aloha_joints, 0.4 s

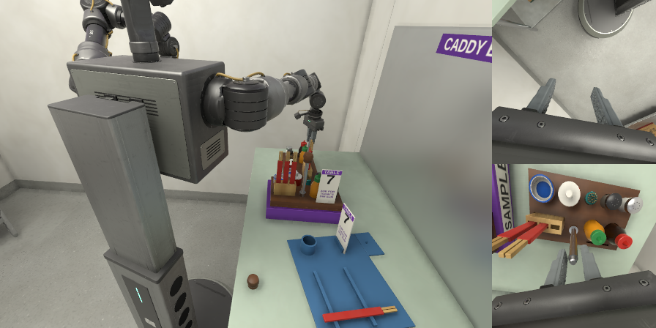R joints 88 10 -126 18 -75 33 153, 688 -343 1001, 0 0 -100, 75 66 0, 24. L joints 131 37 -111 130 -72 28 -119, 409 238 1220, 0 0 -100, -86 51 0, 60. Torso joints 856. Base. Camera -428 -483 1507, 78 35 -51, 41 -91 0
[2.289, 0.641, -1.934, 2.271, -1.265, 0.486, -2.072, 0.54, 1.534, 0.167, -2.197, 0.318, -1.305, 0.583, 2.662, 0.22, 0.856, 0.000, 0.000, 0.000]

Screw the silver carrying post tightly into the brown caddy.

[2.289, 0.642, -1.935, 2.271, -1.265, 0.486, -2.073, 0.54, 1.608, 0.235, -2.311, 0.581, -1.147, 0.622, 2.009, 0.22, 0.856, 0.000, 0.000, 0.000]
